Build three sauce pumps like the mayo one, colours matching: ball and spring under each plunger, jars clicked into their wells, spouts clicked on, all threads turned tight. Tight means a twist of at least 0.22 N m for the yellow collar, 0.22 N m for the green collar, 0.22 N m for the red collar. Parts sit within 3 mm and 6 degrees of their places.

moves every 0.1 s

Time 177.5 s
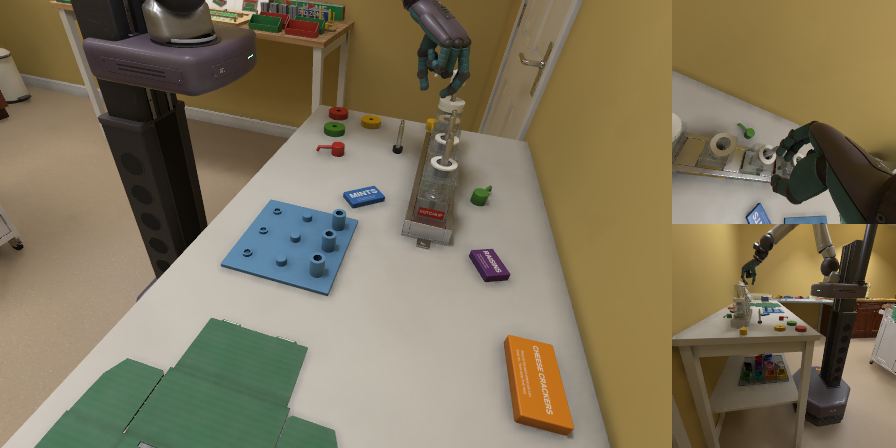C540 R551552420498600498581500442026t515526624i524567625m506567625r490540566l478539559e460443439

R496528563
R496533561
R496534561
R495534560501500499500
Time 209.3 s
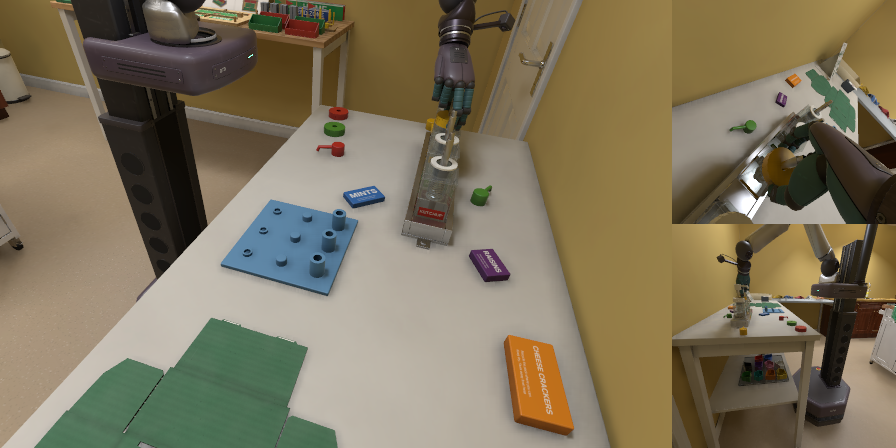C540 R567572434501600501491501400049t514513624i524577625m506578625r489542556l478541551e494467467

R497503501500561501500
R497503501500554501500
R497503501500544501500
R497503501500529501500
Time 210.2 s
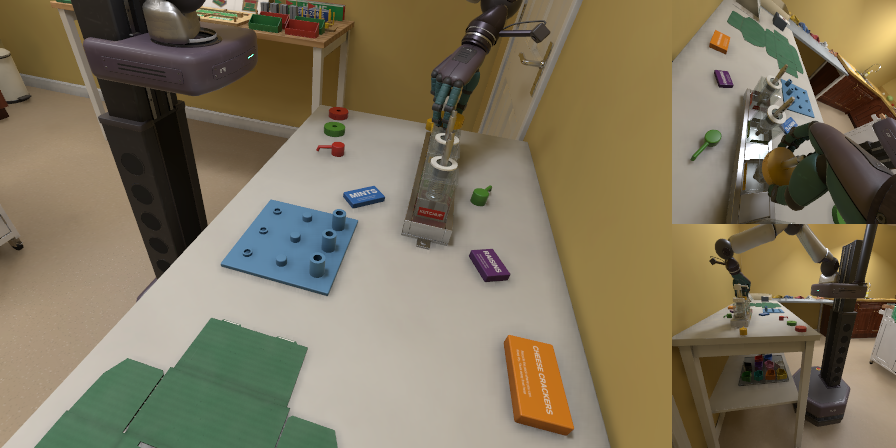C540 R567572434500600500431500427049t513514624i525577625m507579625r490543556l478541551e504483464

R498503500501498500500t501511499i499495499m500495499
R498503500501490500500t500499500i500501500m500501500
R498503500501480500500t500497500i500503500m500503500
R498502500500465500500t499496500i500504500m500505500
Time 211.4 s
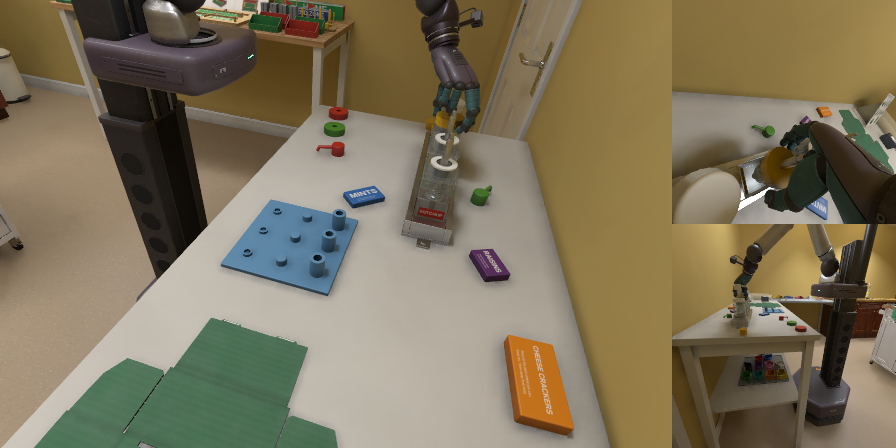C540 R567573434499600500547501412067t515506624i524587625m507588625r490541564l478540557e486459463

R498499501500440499500
R498499500500446499500r500499501
R499499499501452499500l500500501
R499498499501457499500e482504417
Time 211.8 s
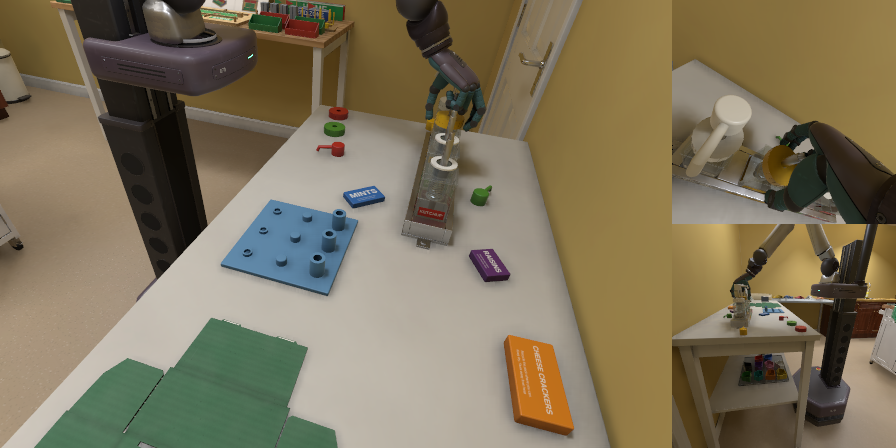C540 R567573435499600499593501464067t515506624i524587625m506588625r490540566l479540559e482455448

R500498498501459499500l500499501e479514404
R500497498501460499500
R501496498501460499500e473541394
R501495498501458499500
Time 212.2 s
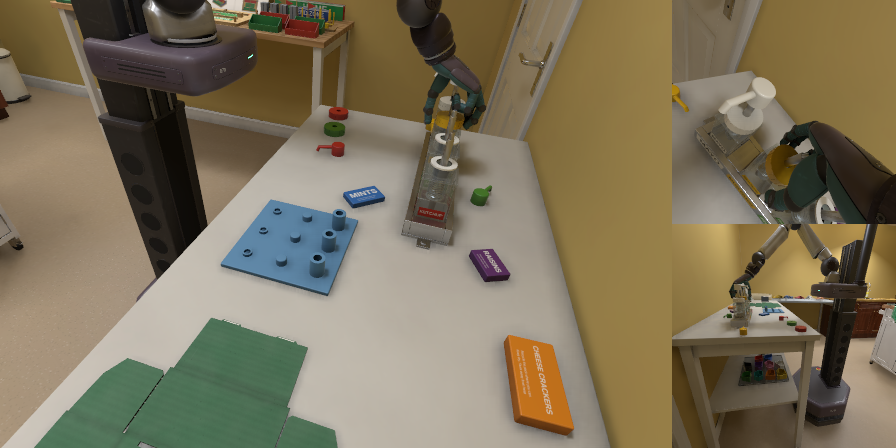C540 R566574435498600498600502509067t515506624i524587625m506588625r490540566l478539560e476461417

R501494497502455499500
R501495497502450499500
R500495496502446499500
R500496496502442499500
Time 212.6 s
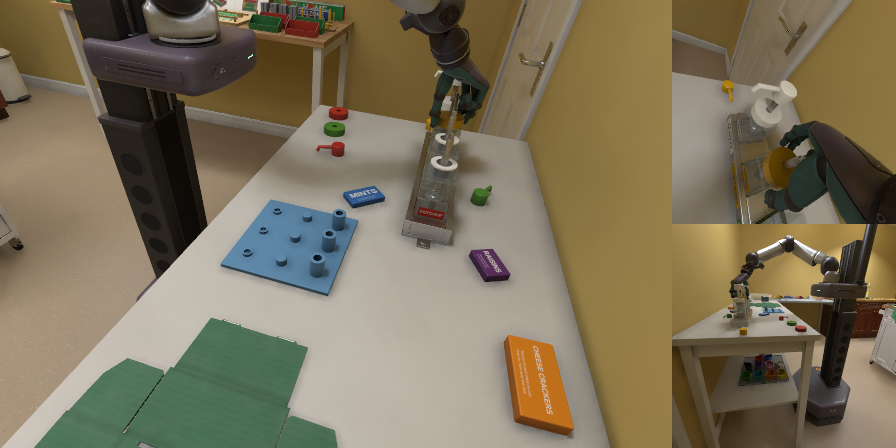C540 R567573435499600498585502552067t515506624i524587625m506588625r490540566l478539560e471487389

R499497498502440499500
R499499499502439499500
R498500500502438500500e541547517
R498500501501438500500
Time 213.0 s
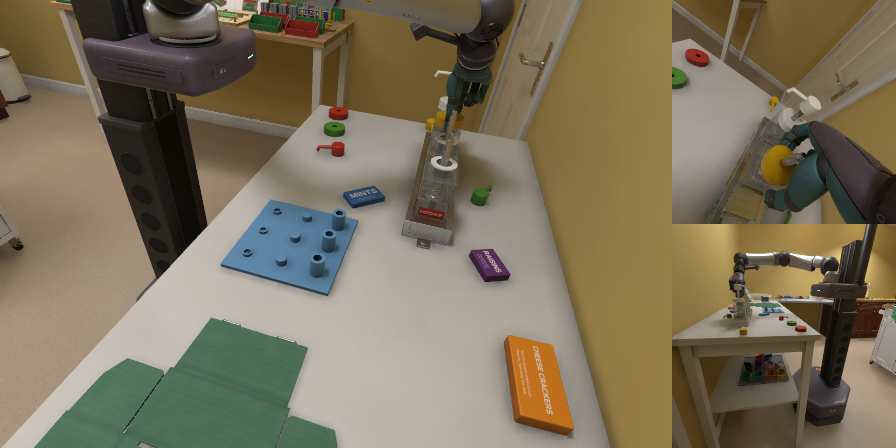C540 R567572434500600499535501594067t515506624i524587625m506588625r490540566l478539560e478508386

R498500501501438500500
R499499502500444500500
R499499501500453501500
R499499501499466501500
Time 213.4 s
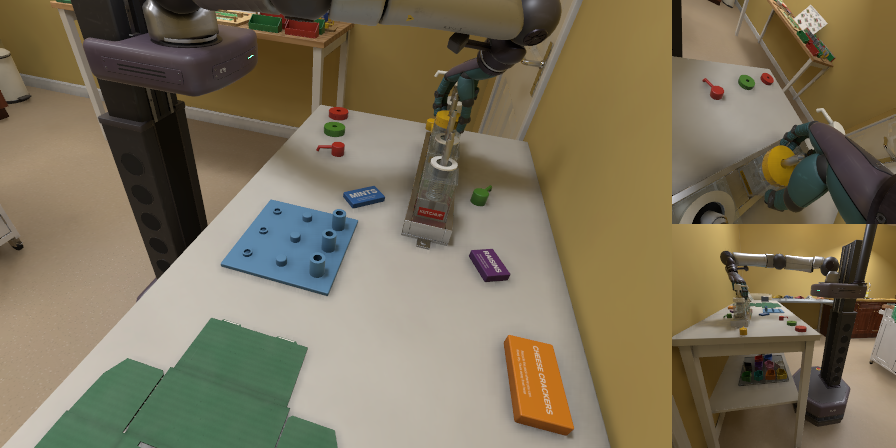C540 R567572434501600501465500594067t515506624i524587625m506588625r490540566l478539560e493514398

hold
hold
hold
R498498500500499500500
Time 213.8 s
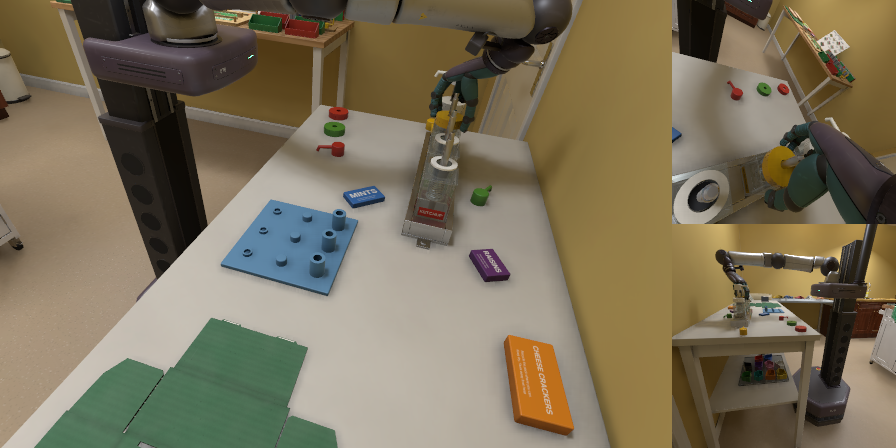C540 R567572434500600500450500586067t515506624i524587625m506588625r490540566l478539560e497514404

hold
R499499500
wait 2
Rt500506500i500495500m500495500
hold
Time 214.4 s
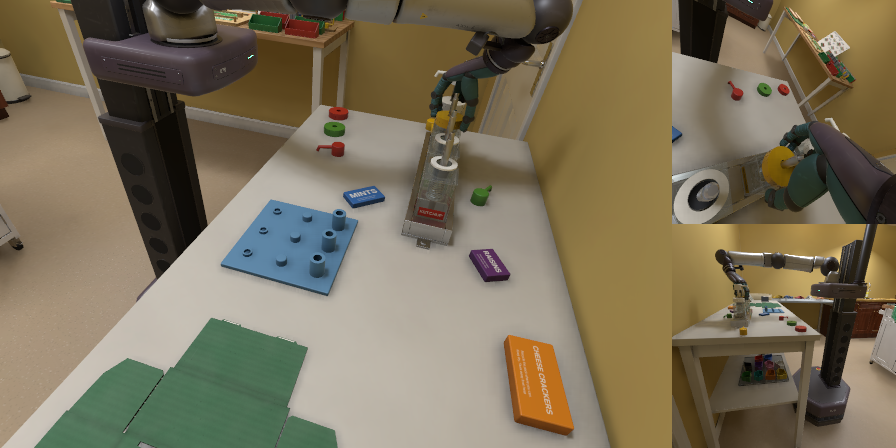C540 R567572434500600500449500586061t515508624i524585625m506585625r490540566l478539560e497514404

Rm500495500
Rt500504500i500495500m500495500
Rt500504500i500495500m500495500
Rt500504500i500495500m500499500
Ri500498500m500498500
Rt501515498i499493499m500493498r500501498l501501498
Rt502525495i499488498m500487497r500500497
Rt502528494i499486498m500486496l501501497
R499499500500502500500t502529493i499484497m500484496r500500497
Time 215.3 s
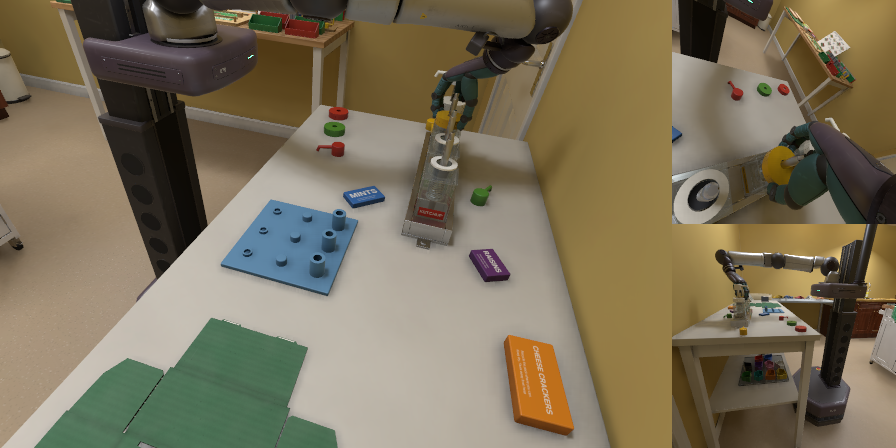C540 R567572434500600500449500586050t516515624i524580625m506580625r490540563l479540557e497514404

R498501500500510500500r500500497l500500498e494503491
R498503499500520500500r500500497l500500498
R498503499500535500500r500500497l500500498
R498503499500547500500e460495461
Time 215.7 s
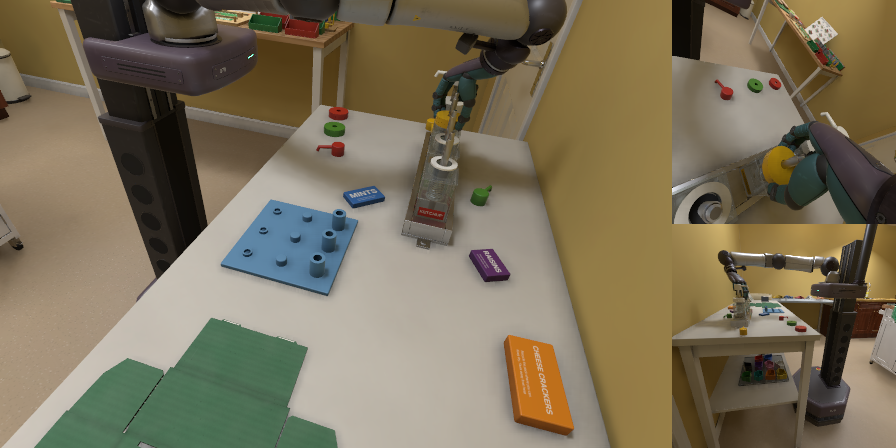C540 R567573434500600500466500594049t515515624i524579625m506580625r490540560l479540555e493514399

R498503499500556500500r500501497l500501498
R498503499500560500500
R498503499500562500500e449474469
R497503499500562500500r500501499l500501498
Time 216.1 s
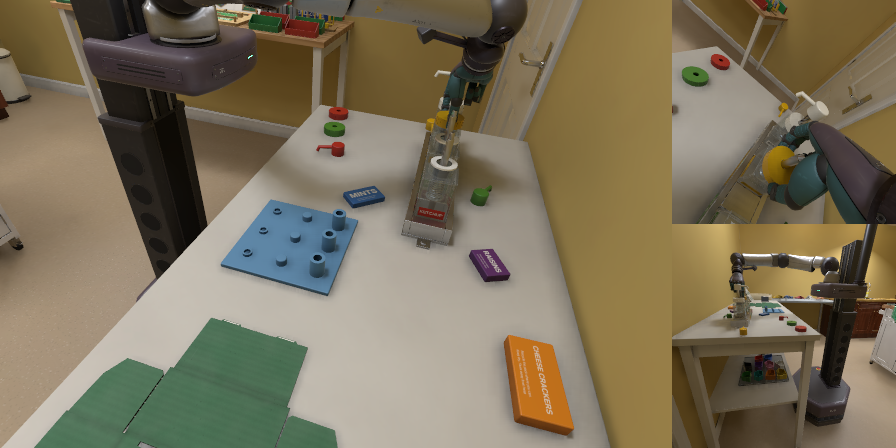C540 R567573434500600499528501596049t515515624i525579625m506580625r490541557l478541553e478508386

R497503500500562499500
R497503500500561499500
R497504500500558499500r500501499
R497505500500555500500
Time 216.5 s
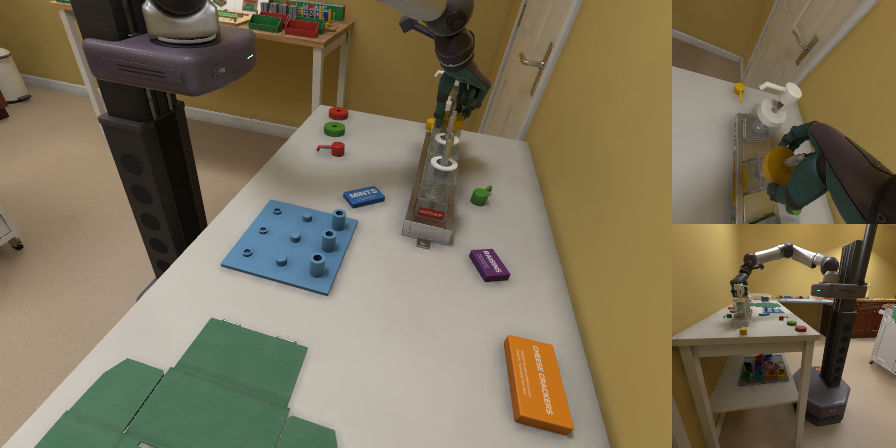C540 R567573435499600499582501558049t515515624i524579625m506579625r490542557l478542551e470487388

R497505500500550500500
R497504499500545500500e527425600
R497504499500541499500e528443605
R497503498500539500500t505530493i498486498r499501499e527460606
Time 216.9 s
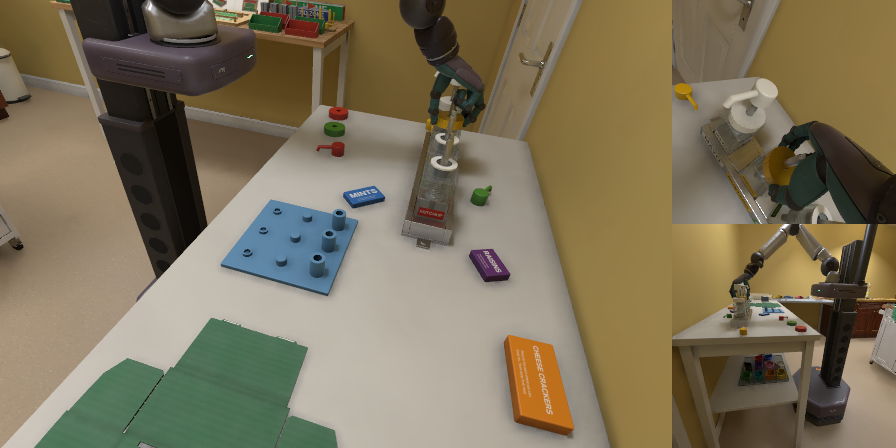C540 R567573435499600500600501509049t513515624i524578625m506579624r490542556l478542551e476462416

R497503499500539500500e525474603
R497502499500540500500e522487594
R497502499499542500500
R497502499499549500500t505529494i498485498
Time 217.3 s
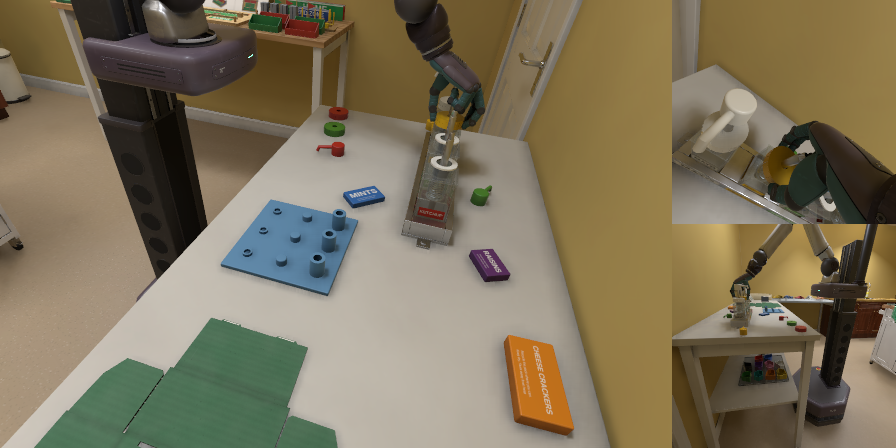C540 R567573435500600501596501472049t515515624i524579625m506579624r490543556l478542551e481455446

R498502500499555500500
R498503500499559500500e519517544
R498503500499561500500
R498503500499562501500
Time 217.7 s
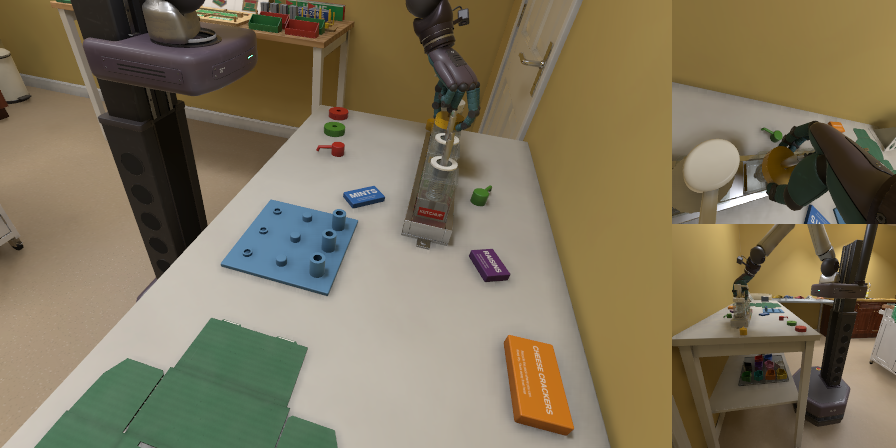C540 R567573435500600501557500418049t516514624i524578625m506579625r490543556l478542551e486459462

R498503501499562501500
R498503501500562501500
R498503501500561501500
R499503501500561501500t502531493m500487497e533544497
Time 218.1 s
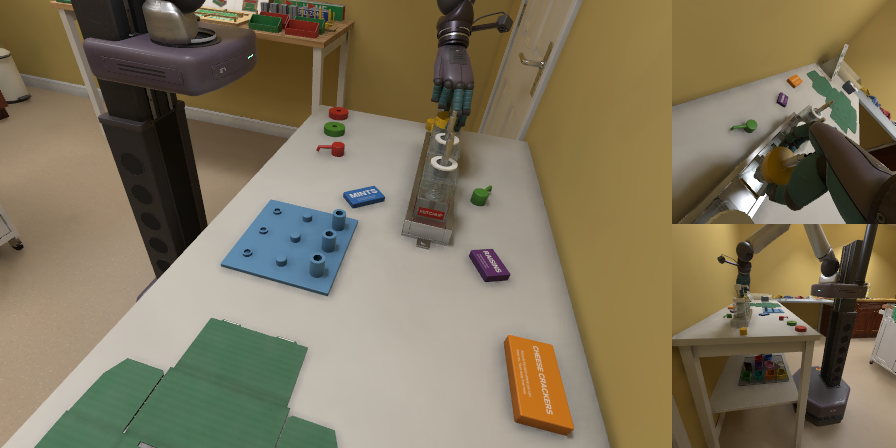C540 R567573435501600500492500400049t516514624i524578625m506578625r490543556l478542551e495469467

R499503501500558501500
R498503500500550501500
R498503500500539501500
R497502501500524501500
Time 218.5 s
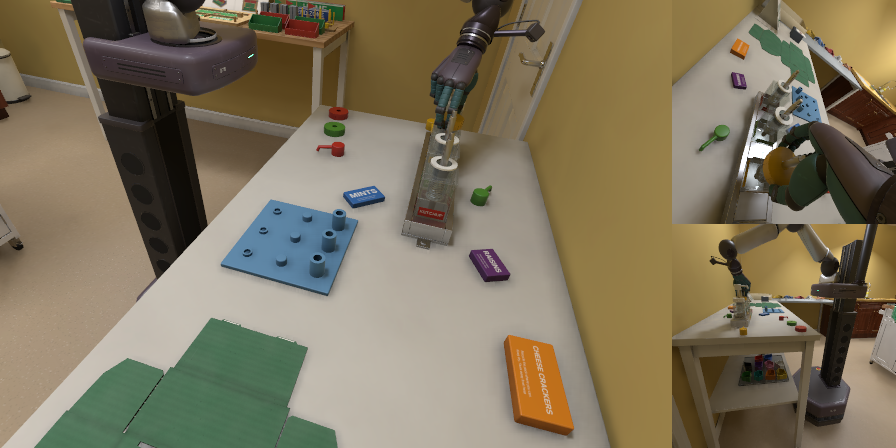C540 R568573434500600500439500421049t512515624i524578625m507579625r490543556l478542551e503481465

R497502501t507530494m499485497
Rt509530494
hold
Rt511530493
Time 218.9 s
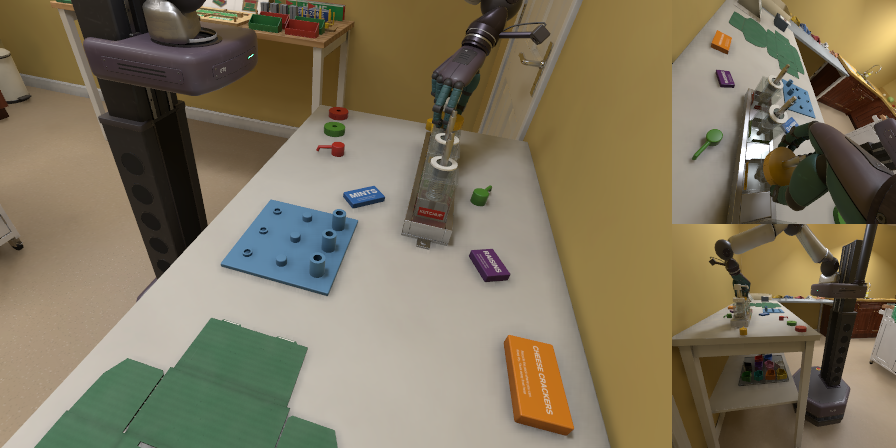C540 R568573434500600499432500427049t511515624i525578625m507580625r490543556l478542551e505483464

hold
R497503501501506500500
R497503501501513500500
R497503501501514500500t511530493
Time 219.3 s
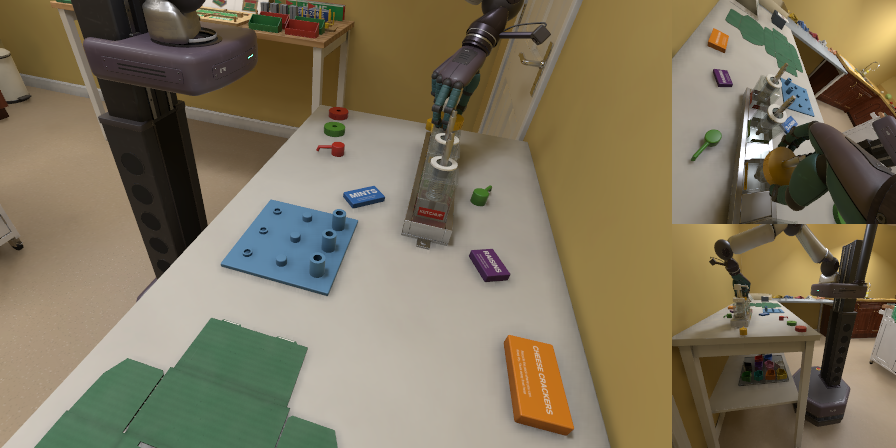C540 R567573434500600500429500430049t512515624i525578625m507580625r490543556l478542551e505484463

hold
Rt513530493m498484496
hold
hold
